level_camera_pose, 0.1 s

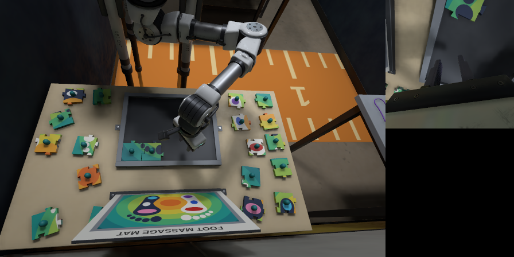R 51 636 249, -1 100 0, -60 -1 80, 36. Base. Camera 711, 11 89 43, 99 -12 0
R513659312499600500440499580036 B500500500

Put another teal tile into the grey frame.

R530659314499600500442499581036
